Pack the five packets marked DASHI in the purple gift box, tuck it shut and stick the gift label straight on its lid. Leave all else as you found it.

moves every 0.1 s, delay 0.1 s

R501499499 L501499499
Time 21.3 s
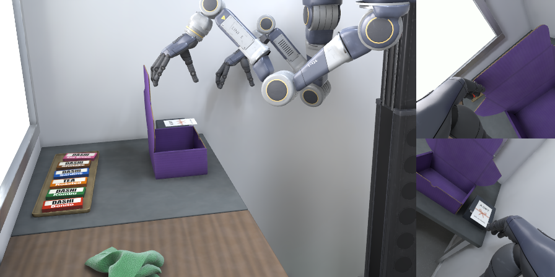C518 R522601713500600500401500485096t515488623i521606624m504606625r487607622l472604602e595609712 L474577626500600500599500515096t515512623i521394624m504394625r487393622l472396602e549580603

Lm500502500
Li498500500m500519499r500511501l500502501
Li496500500m500544485r500542494l502524507
Li495500500m502556462r502564467l506554496
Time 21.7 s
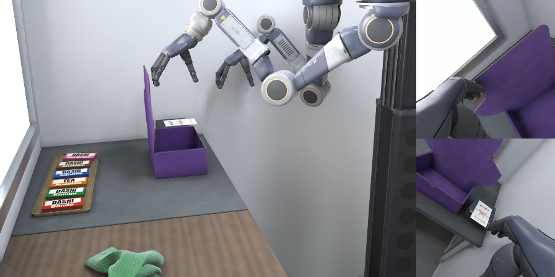C518 R522601712500600500401500485096t515488623i521606624m504606625r487607622l472604602e595609712 L474577626500600500599500515096t515512623i521394624m504399625r487395622l472396602e549580603

Lm502542456r503552448l507562468
Li498500500m502519468r502525456l504539454
Ll502512462
Lm500501493
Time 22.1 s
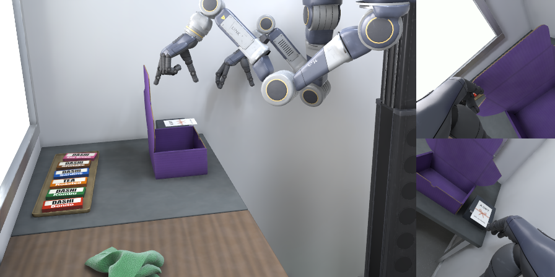C518 R522601712500600500401500485096t515488623i521606624m504606625r487607622l472604602e595609712 L474577626500600500599500515071t515512623i516396624m506456580r490460573l478462570e549580603

Rt500501500i500499500m500499500r500499500 Lt500499500i499501500m500500495r500499495l501499494
R502500497t500509501i500491501m500491500r500491500l500493504 L505502493499501500500t500491501i499509501l500500498
R502500493t500511501i500487501m500488500r500488500l500491505 L510505483498502501500t500487501i500511501
R501501489t500515501i500486501m500488500r500488500l500491504 L516509469496504501500t500491501i500508501
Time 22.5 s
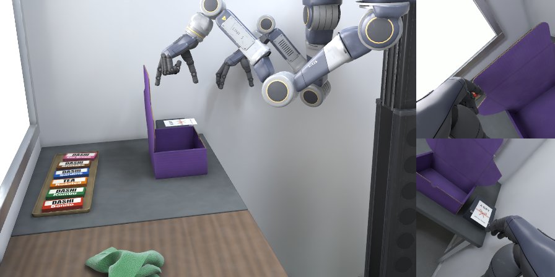C518 R523601712500600500401500485092t515493624i521600625m504601625r487601622l472601604e595609712 L475578624500600499599500514064t515507624i515401625m506456574r490460567l479461560e549581602

R501502485500499500500t500513500i500488500m500488500r500488500l501490504 L522513456493506501500t500486502i500513502m500500499r500500498l500500499
R501502480t500502500i500499500m500499500r500493500l501494502 L525515449490507502500t500496500i500505500m501500500r500500499l501500500
R501503477501499500500t500512500i500494500m500496500r500493500l500493502 L526516448489508503500t500488500i500511500m500500499r500500499l501500499
R501504474501498501500t500504500i500497500m500496500r500497500 L527517448489509502500t501476498i502522498m500500497r500500497l500500498
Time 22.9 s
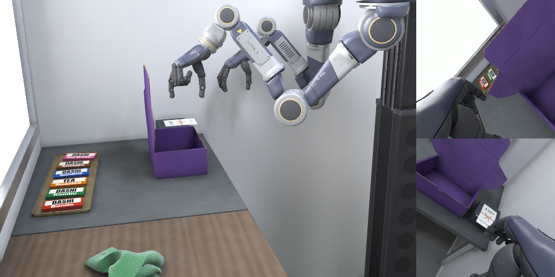C518 R522602705500600500401500484070t515505624i521589626m504591625r488588622l473590609e595611708 L484584604496599487600504504045t515495625i515412626m506456574r490460566l479461559e556592593

R500505472500498501500t500504500m500495500r500497500l500498500 L527517448488510502500t500496500i500504500m499500500r501500500l500500501
R500504472t500499500i500501500m500499500 L526516448487510502500t500509500i500491500m500500501r500500501l500500501
R501504472500498500500t501513499i500494500m500497500 L526516447487510502500i499484500
R501505471t500499500i500499500m500498500 L527517447488510502500
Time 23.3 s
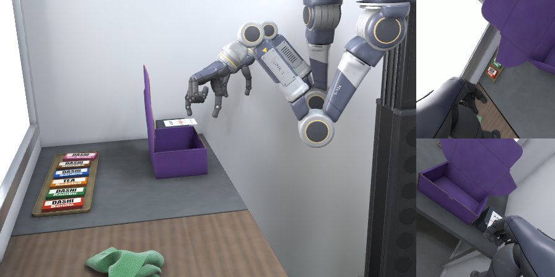C518 R522604693500600500402500482061t515510625i521585626m504587625r488585622l473587609e595613700 L495591581489595470599507488039t515490625i515416626m506457573r490460566l479461559e570603582

R500505471500498500500 L527517448488510502500
R501504472i500503500 L527517448487510503500
R501505472500499500500 L527517448487509503500
R500505472499498500500t500499500 L527517448488510502500
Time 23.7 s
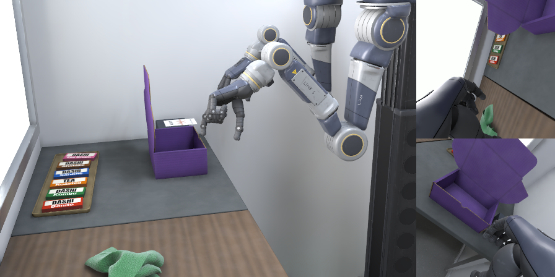C518 R522607680500600501402500479059t515510625i521584626m504585625r488585622l473587609e596614692 L507599557480587455596508472048t515496625i515411625m506456574r490460566l479461560e589611577

R500505472 L526517448488510502500
R500505474500498500500 L526518448487509503500
R500504475 L527518447487509503500
R501503479 L527517448489509502500
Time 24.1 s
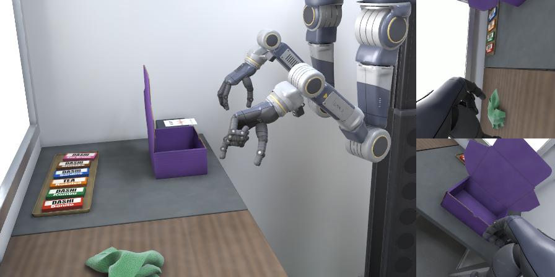C518 R521609668500600501403500477060t515509625i521584626m504585625r488585622l473587609e597614689 L518606533469577444590505457048t515496625i515411625m506456574r490460566l479461560e604614580

R501503483500499501500e497500508 L525516450490508502500
R500502487e495499510 L521513458492507501500
R500501491 L516509470494504501500
R501501495 L509505483497502501500
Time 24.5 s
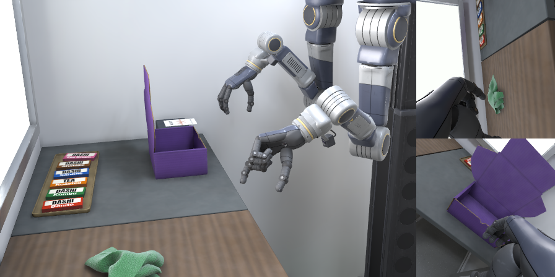C518 R521610661499600501403500476060t515509625i521584626m504585625r488585622l473587609e595614693 L527612512461568438585501447048t515496625i515411625m506456574r490460566l479461560e606614581

hold
L502499500
hold
hold
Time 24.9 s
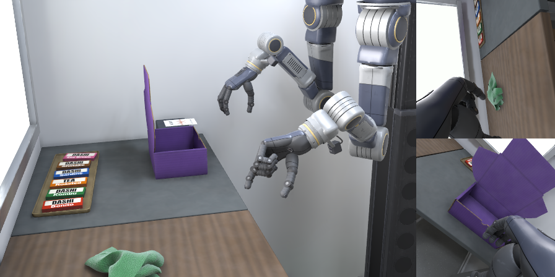C518 R521611660499600501403500476060t515509625i521584626m504585625r488585622l473587609e595614692 L529613510460567438584501446048t515496625i515411625m506456574r490460566l479461560e605614581

hold
hold
R502499501
L501499501
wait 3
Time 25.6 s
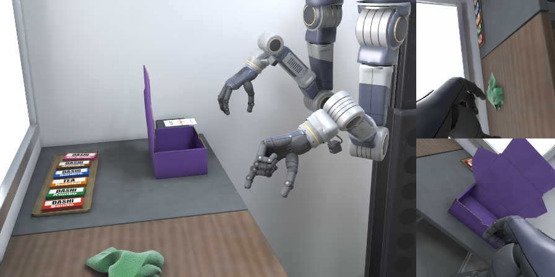C518 R522610660499600501403500476060t515509625i521584626m504585625r488585622l473587609e595614692 L529613510460567438584501446048t515496625i515411625m506456574r490460566l479461560e605614581

hold
L500498500499500500500
L500497500
L500497500
L500497499e503500495
L499496499500500501500e505500494
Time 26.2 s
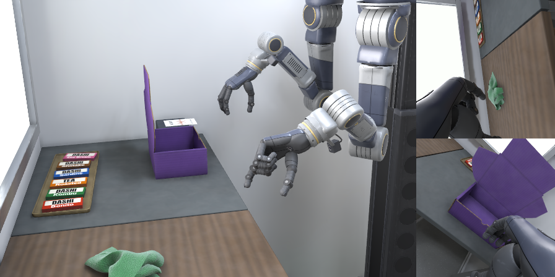C518 R522610660499600501403500476060t515509625i521584626m504585625r488585622l473587609e595614692 L528613510460567437584500446048t515496625i515411625m506456574r490460566l479461560e605614580

L500497498499500501500e505500495
L500497500e504500495
L500498500e505500495
Le506500495
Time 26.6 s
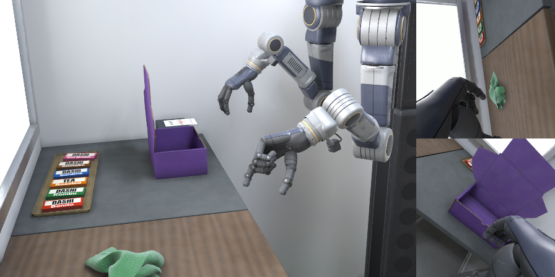C518 R522610660499600501403500476060t515509625i521584626m504585625r488585622l473587609e595614692 L528611509459566437584500446048t515496625i515411625m506456574r490460566l479461560e607614578

hold
L502500501e507500497
L502501502e509499496
L503502501501500500500e508499497
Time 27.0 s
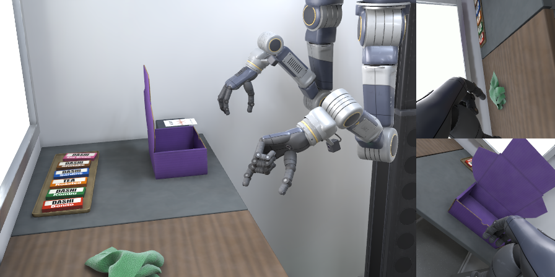C518 R521610660499600501403500476060t515509625i521584626m504585625r488585622l473587609e595614692 L528612509459566437584500446048t515496625i515411625m506456574r490460566l479461560e609614576

L502502502e506500498
L502502502e505500498
L502502502500500499500e504500499
L502501502e503499499
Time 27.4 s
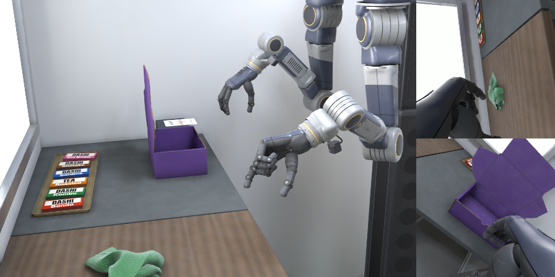C518 R522610660499600501403500476060t515509625i521584626m504585625r488585622l473587609e595614693 L528613509459567437584501446048t515496625i515411625m506456574r490460566l479461560e612614575

L502501501501500500500e502500499
Le501500499
hold
hold
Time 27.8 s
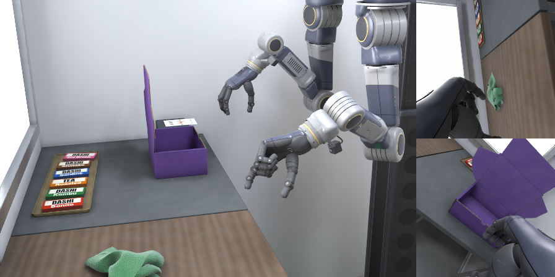C518 R522610660499600501403500476060t515509625i521584626m504585625r488585622l473587609e595614693 L529613510460567438584501446048t515496625i515411625m506456574r490460566l479461560e613614575

hold
L501499501
Le495501504
hold
Le493501505
hold
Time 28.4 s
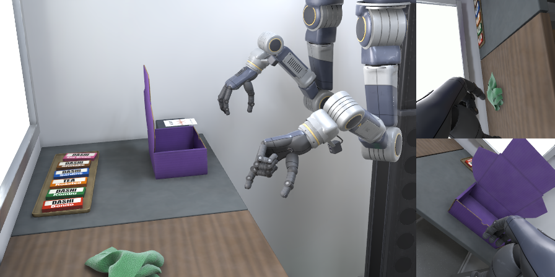C518 R522610660499600501403500476060t515509625i521584626m504585625r488585622l473587609e595614692 L529613510460567438584501446048t515496625i515411625m506456574r490460566l479461560e612614576

Le493500505
hold
Le494500504
hold
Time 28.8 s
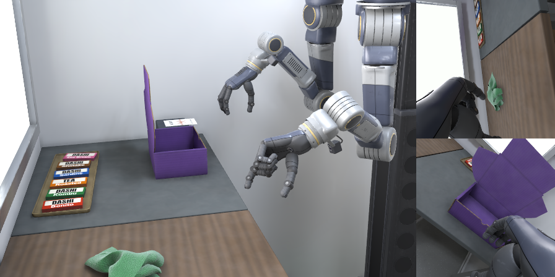C518 R522610660499600501403500476060t515509625i521584626m504585625r488585622l473587609e595614692 L529613510460567438584501446048t515496625i515411625m506456574r490460566l479461560e609614578

L500499501e494500503
L501499500e494500504
Le495500503
hold
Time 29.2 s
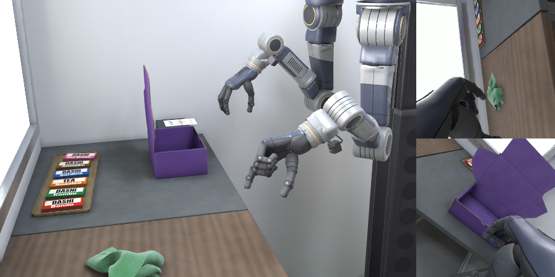C518 R522610660499600501403500476060t515509625i521584626m504585625r488585622l473587609e596614691 L529613510460567438584501446048t515496625i515411625m506456574r490460566l479461560e607614580

Le495500503
hold
Le493500504
hold
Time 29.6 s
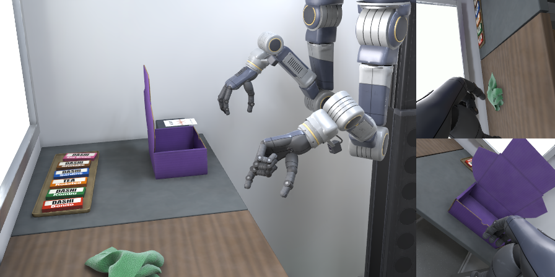C518 R522610660499600501403500476060t515509625i521584626m504585625r488585622l473587609e596614691 L529613510460567438584501446048t515496625i515411625m506456574r490460566l479461560e605614581

Le493500504
hold
Le492499505
Le490499506
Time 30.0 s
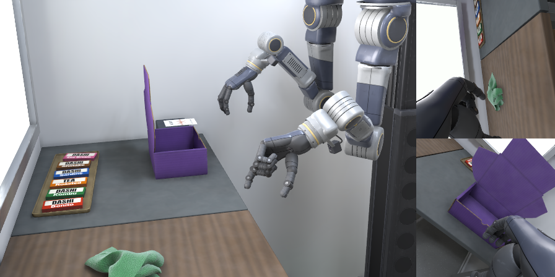C518 R521610660499600501403500476060t515509625i521584626m504585625r488585622l473587609e595614692 L529613510460567438584501446048t515496625i515411625m506456574r490460566l479461560e602614582

Le489499506
Le488499506
Le487498507
Le484497508
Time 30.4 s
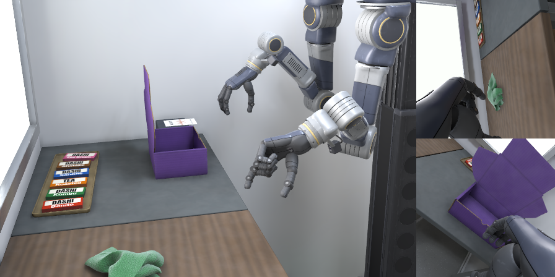C518 R522610660499600501403500476060t515509625i521584626m504585625r488585622l473587609e595614692 L529613510460567438584501446048t515496625i515411625m506456574r490460566l479461560e597613585

L501499501e480495510
Le479495510
L501500501
hold
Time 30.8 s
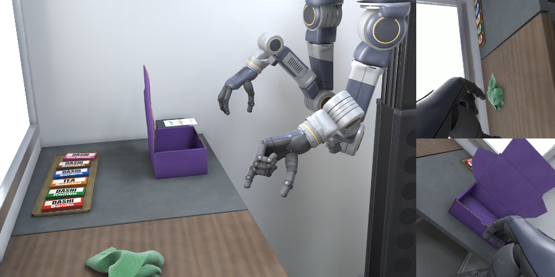C518 R522610660499600501403500476060t515509625i521584626m504585625r488585622l473587609e595614692 L529613510460567438584501446048t515496625i515411625m506456574r490460566l479461560e590611589

hold
L501499500
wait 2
L500499500
L498497500500500501500
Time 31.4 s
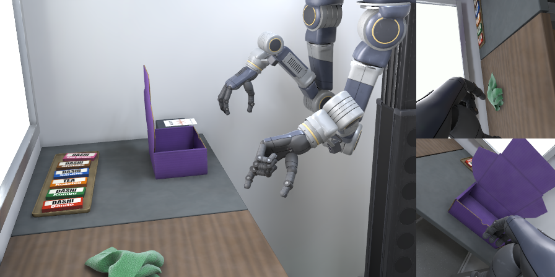C518 R522610660499600501403500476060t515509625i521584626m504585625r488585622l473587609e595614692 L529613510460567438584500446048t515496625i515411625m506456574r490460566l479461560e589611589

L496495499500500502500
L495493499500500503500e499500496
L493491498499500503500e501501494
L491490497499500503500e499500493
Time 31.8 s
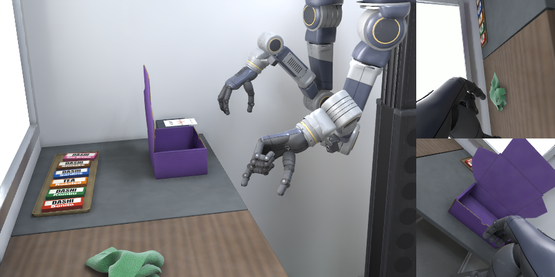C518 R521610660499600501403500476060t515509625i521584626m504585625r488585622l473587609e595614693 L527612509458566438584503446048t515496625i515411625m506456574r490460566l479461560e588611588

L489488497499500504500e497499493
L489486496499500504500e497499491
L488485496499500504500e498500489
L487484495498500505500e498500488
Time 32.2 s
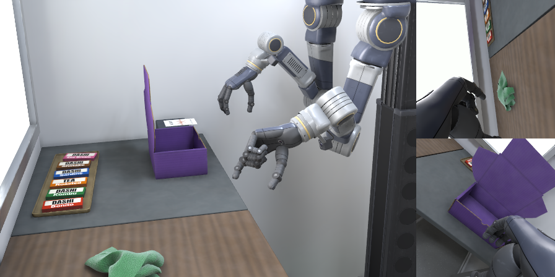C518 R522610660499600501403500476060t515509625i521584626m504585625r488585622l473587609e595614692 L522607508455563437584506446048t515496625i515411625m506456574r490460566l479461560e587611585

Re498500502 L487483495498501505500e498499487
L487482495498501505500e499499485
Re500499500 L487481494498500505500e501499484
L488482494498501504500e501499483
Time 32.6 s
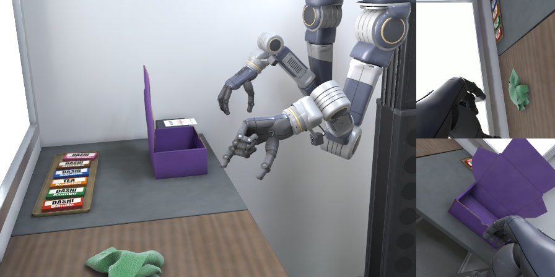C518 R521610660499600501403500476060t515509625i521584626m504585625r488585622l473587609e595614693 L515599505450558436583511445048t515496625i515411625m506456574r490460566l479461560e586611579

Re500499500 L489483495498501504500e502498483
L489485495498501503500e504499482
Re499500500 L490486495498501502500e506499481
L492489495498501502500e508498481
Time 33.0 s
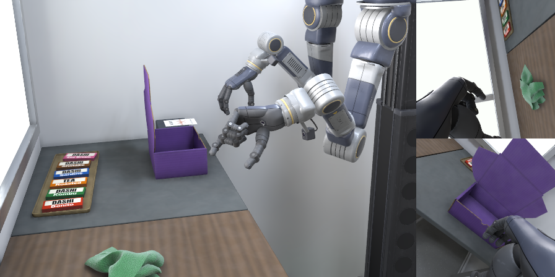C518 R521610660499600501403500476060t515509625i521584626m504585625r488585622l473587609e595614693 L509592502447554435582513444048t515496625i515411625m506456574r490460566l479461560e587610571

L493491495498501501500e510498481
L495494495e511498481
L497499496499500499500e512498482
L497502497499501499500e514498483
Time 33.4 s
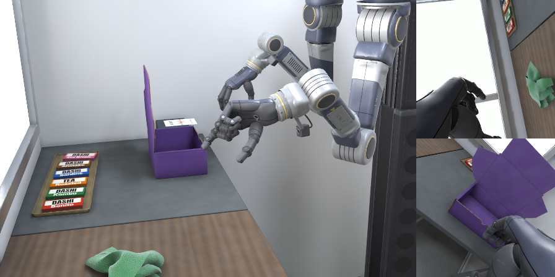C518 R522610660499600501403500476060t515509625i521584626m504585625r488585622l473587609e596614691 L506588500445552434581513443048t515496625i515411625m506456574r490460566l479461560e591609562

L499504497499501498500e515498483
L501508497500500497500e516497485
L503511497501500497500e517497486
L505514497501500496500e517497487
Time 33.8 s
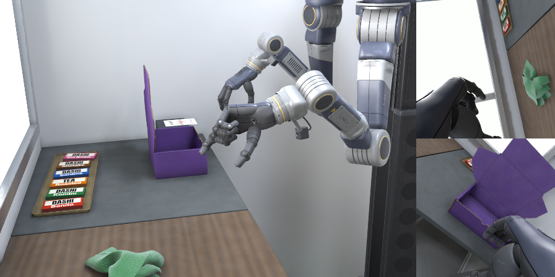C518 R521610660499600501403500476060t515509625i521584626m504585625r488585622l473587609e595614692 L505591498447553434581510443048t515496625i515411625m506456574r490460566l479461560e598608555

L506516497501500496500e517497489
L507518498502499496500e517497491
L508519498502499495500e517497492
L509519499502499495500e516497493
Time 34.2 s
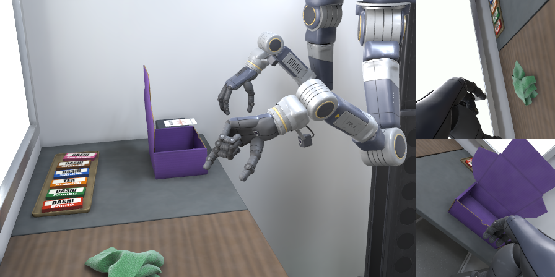C518 R522610660499600501403500476060t515509625i521584626m504585625r488585622l473587609e595614692 L507598496451558435582506443048t515496625i515411625m506456574r490460566l479461560e605607551

L509517499502499496500e515497495
L509517500502499497500e514497496
L509516500502499497500e512498496
Re496500506 L509514500502499497500e510498497
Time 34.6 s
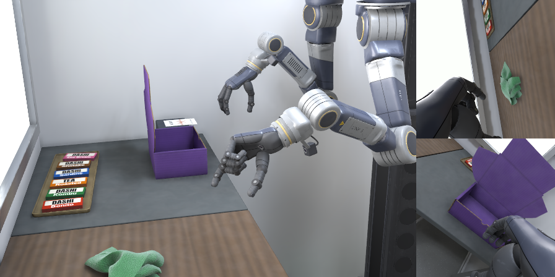C518 R522610660499600501403500476060t515509625i521584626m504585625r488585622l473587609e596614692 L511607495456563436583502445048t515496625i515411625m506456574r490460566l479461560e612606548

L507511501502499497500e508498497
Re500499500 L506508501502499498500e506498498
L505506501e504499499
Re499500500 L503503501500500499500
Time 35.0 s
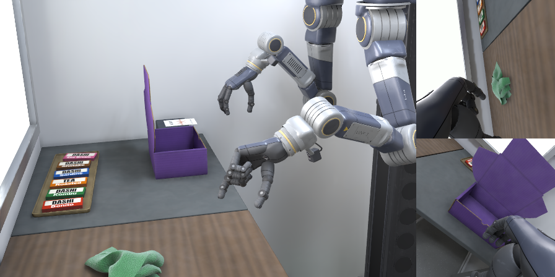C518 R522610660499600501403500476060t515509625i521584626m504585625r488585622l473587609e595614693 L514612495460567437584501446048t515496625i515411625m506456574r490460566l479461560e616605547

hold
hold
B500500499
B504502493
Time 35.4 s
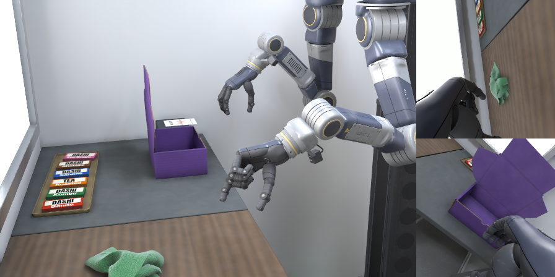C518 R522610660499600501403500476060t515509625i521584626m504585625r488585622l473587609e595614693 L515614495460567437584500446048t515496625i515411625m506456574r490460566l479461560e617605547

B510504481
B518507468
B525510455
B531513445
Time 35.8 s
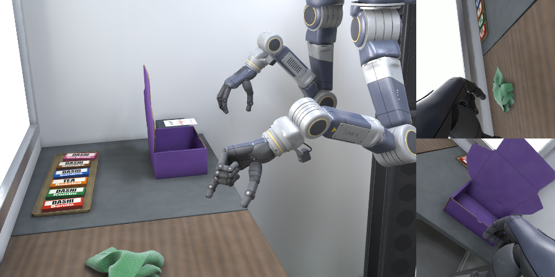C518 R520610663499600501402499481060t515509625i521584626m504585625r488585622l473587609e594614692 L504613499456567440581500442048t515496625i515411625m506456574r490460566l479461560e608605545

B535514437
B539514431
B541514427
L501499502500500500500 B541515427
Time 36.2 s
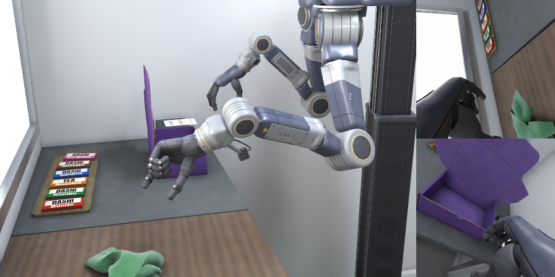C518 R511610674500600501400500500060t515509625i521584626m504585625r488585622l473587609e590614689 L465614516446567449569500427048t515496625i515411625m506456574r490460566l479461560e576605542

B539515429
B537514433
B533512439
B528511448
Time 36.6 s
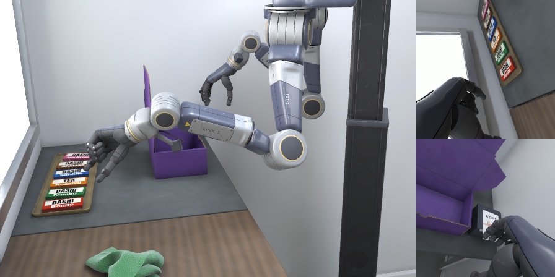C518 R505610688500600501402500522060t515509625i521584626m504585625r488585622l473587609e585614685 L425614544437567462551500414048t515496625i515411625m506456574r490460566l479461560e540605545

B522509459
B516506472
B508503486
hold
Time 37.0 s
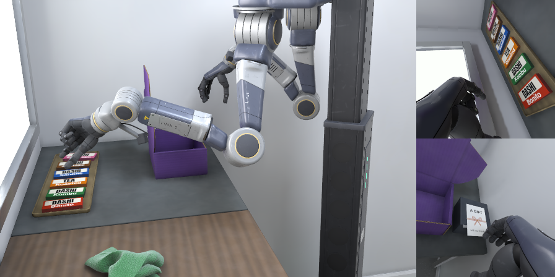C518 R503610698500600501406500534060t515509625i521584626m504585625r488585622l473587609e582614684 L405614566432567471540500408048t515496625i515411625m506456574r490460566l479461560e519605552

hold
hold
hold
hold
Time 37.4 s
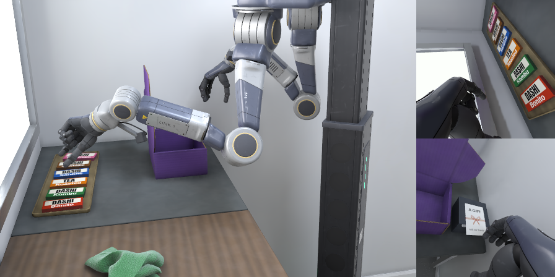C518 R504610698500600501406499535060t515509625i521584626m504585625r488585622l473587609e582614684 L405613566432567471539500408048t515496625i515411625m506456574r490460566l479461560e518605552

hold
hold
hold
L500509502501501498500
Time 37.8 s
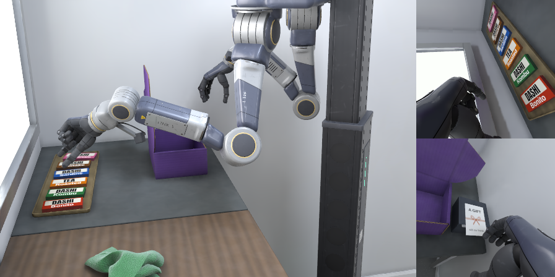C518 R503610698500600501406500535060t515509625i521584626m504585625r488585622l473587609e582614684 L404614567432567471539500408048t515496625i515411625m506456574r490460566l479461560e518605552

L497521505502503495500
L494534508503508488500
L492542508505512481500
L493540506506511481500
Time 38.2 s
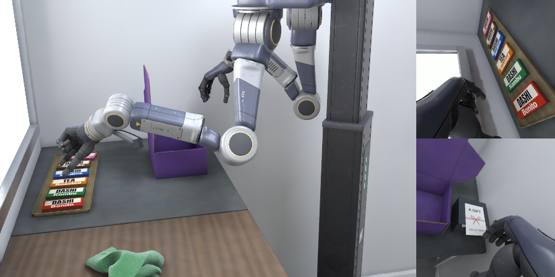C518 R503610698500600501406500535060t515509625i521584626m504585625r488585622l473587609e582614684 L403623569437574477533499406048t515496625i515411625m506456574r490460566l479461560e514603550

R501500500 L496534503505508485500
L499527502503505490500
L501520501502503495500
L502510501
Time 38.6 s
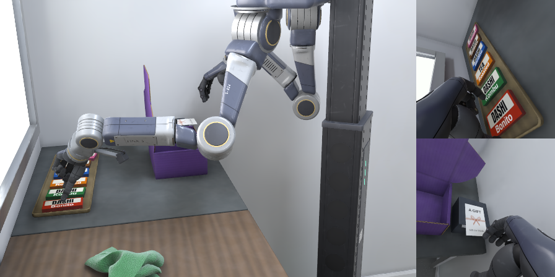C518 R503610698500600501406500535060t515509625i521584626m504585625r488585622l473587609e582614684 L401640571454588490521500402048t515496625i515411625m506456574r490460566l479461560e502597547

hold
hold
L501506500t500498500i500504500
L501511500t500490500i500512500
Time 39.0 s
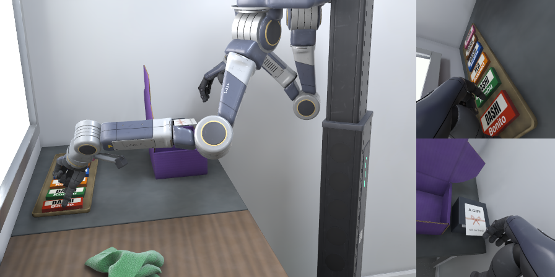C518 R503610698500600501406500535060t515509625i521584626m504585625r488585622l473587609e582614684 L401643571455589491519500402048t515496625i515411625m506456574r490460566l479461560e501597547

L501510501i500512500
L502506501t500491500i500511500
L502506501t502490500i500505500
Lt503490500i500503500
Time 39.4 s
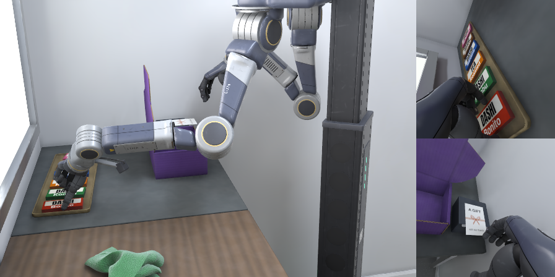C518 R503610698500600501406499535060t515509625i521584626m504585625r488585622l473587609e582614684 L401646571455589491520500402036t512491625i515424626m506456574r490460566l479461560e502598548

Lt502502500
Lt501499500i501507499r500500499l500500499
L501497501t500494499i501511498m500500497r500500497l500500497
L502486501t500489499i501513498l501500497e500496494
